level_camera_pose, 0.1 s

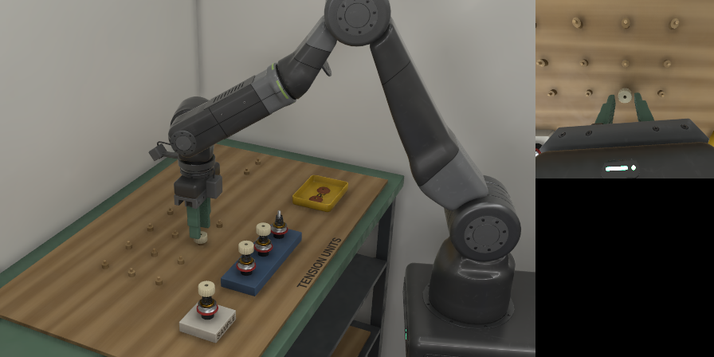R -131 731 1220, 0 100 0, 35 0 94, 34. Camera 780, 0 46 89, 100 0 0
R467683555500600500535500594034

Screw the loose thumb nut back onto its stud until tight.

hold
